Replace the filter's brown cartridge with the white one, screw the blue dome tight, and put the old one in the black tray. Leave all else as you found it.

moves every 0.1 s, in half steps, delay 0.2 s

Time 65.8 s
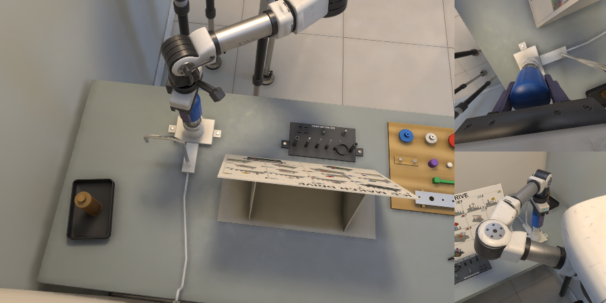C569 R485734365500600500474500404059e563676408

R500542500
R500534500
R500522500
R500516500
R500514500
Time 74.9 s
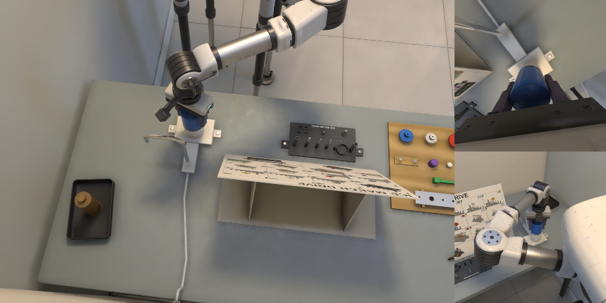C569 R484746365499600500418499557059e565685406

R500500500500602498500e499520494
R500500500499602496500
R500500500498602498500
R500500500498602498500
R500500498498602498500
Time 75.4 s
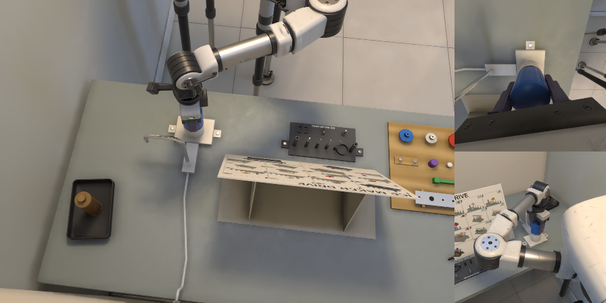C569 R484746365499600500499500600059e565690405

R500500498498602498500
R500500498498602498500
R500500498498602498500
R500500498498602498500
R500500498498602498500e499518496
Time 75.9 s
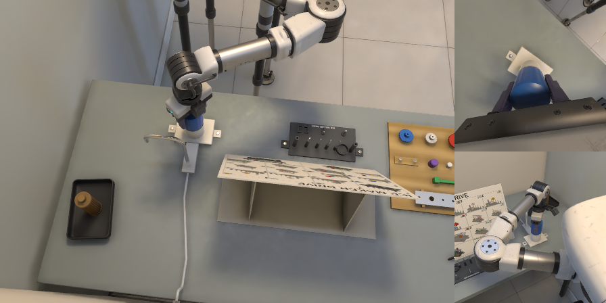C569 R484746365499600501581501558059e565695405

R500500498498602498500
R500500498498602498500
R500500498498600498500
R500500498498582498500
R500500498498558500500
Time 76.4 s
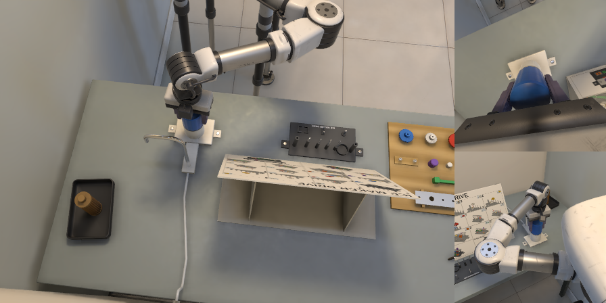C569 R484747365499600501594501467059e565699404

R500500498498532500500
hold
hold
R500500498498500500511
hold
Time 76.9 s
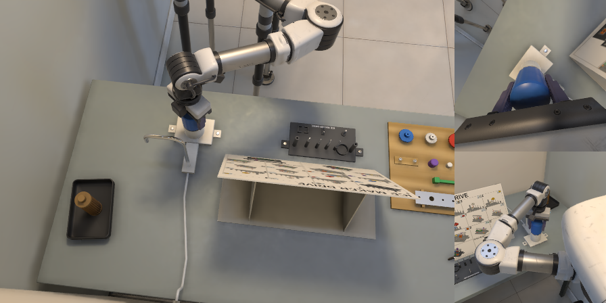C569 R485747365499600501570501428059e565700404

hold
hold
R500500500498494500500
R500500502498476500500
R500500502500452500500
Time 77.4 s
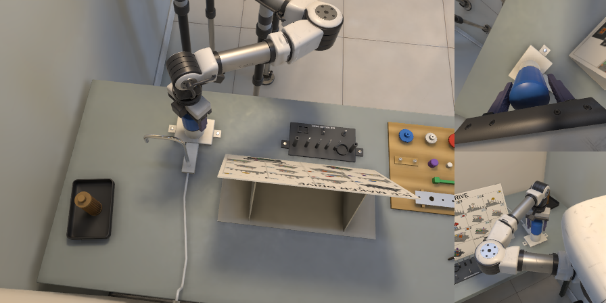C569 R485747365499600500570500428070e565700404

R500500500500424500500
R500500500500402500500
R500500500500392500500
R500500500500390502500e500490502
R500500500498388502500
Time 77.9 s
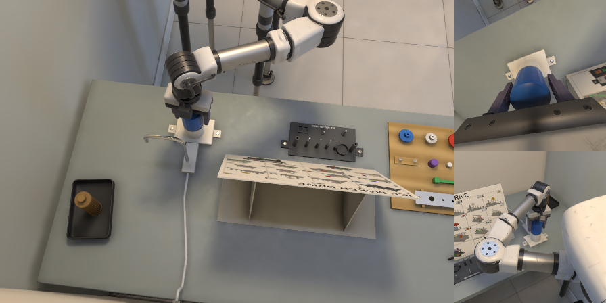C569 R485747365500600500599500484070e565698404

R500500500498388500500
R500500500500390500500
R500500500500390502500e500490502
R500500500500390502500
R500500500500390502500
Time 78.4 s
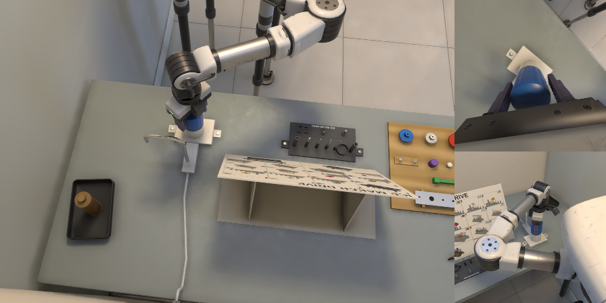C569 R484747365500600500563500577070e565693404

R500500500498390500500
R500500500498390500500
R500500500500390502500e501486504
R500498500500390502500
R500498500500390500500
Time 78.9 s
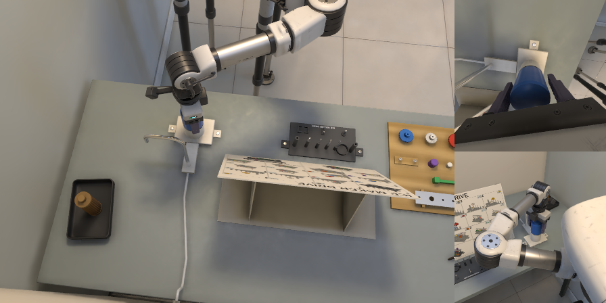C569 R484747365500600500466500594070e565689405

R500500500498388500500
R500500500498388500500
R500500500500390502500e497482504
R500500500500390502500
R500500500500394500500
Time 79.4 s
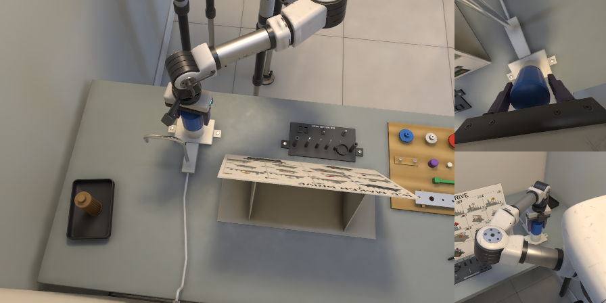C569 R485746365500600500402500518070e564683406

R500500500498412500500
R500500500498436500460
R500500500500462500460
R500500500500482500460
hold
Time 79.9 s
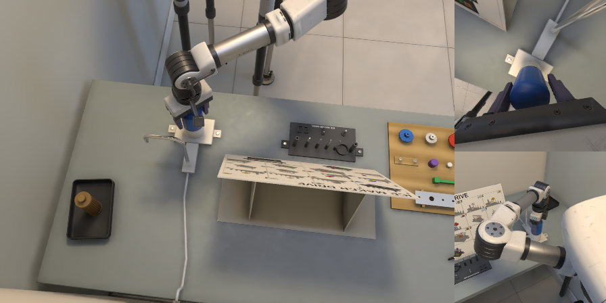C569 R485747365500600500418500443070e563677407

R500500500500500500460
R500500500500500500490
R500500500500500500490
R500500500500500500490
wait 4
R500500500500522500500e504514499
R500500500500546500500
R500500500500572500500
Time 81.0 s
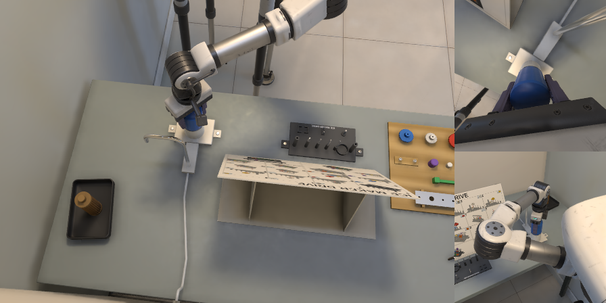C569 R485747365500600500420500440058e563676407

R500500500502592500500
R500500500502600500500
R500500500502602498500
R500500500502602498500
R500500500502602498500
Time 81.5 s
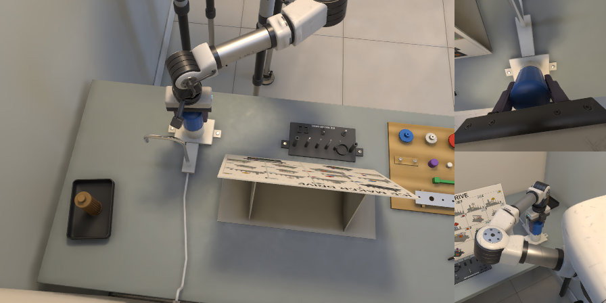C569 R484747365499600499401500513058e564682407

R500500500502602498500
R500500500503602496500
R500500500501602496500
R500500500501602496500
R502500500501602496500e499520494
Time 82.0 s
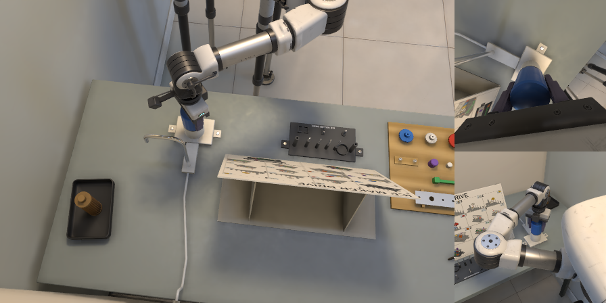C569 R484747365498600500453500589058e565688406

R502500500501602496500
R500500500499602496500
R500500500499602496500
R500500498499602496500
R500500498499602496500
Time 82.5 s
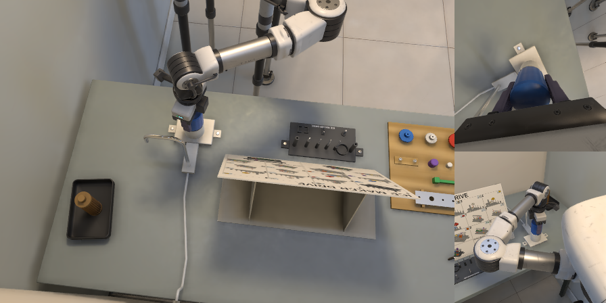C569 R484747365498600500545500589058e565693405

R500500498499604496500
R500500498499604496500
R500500498496602497500
R500500498496602497500
R500500498496602497500
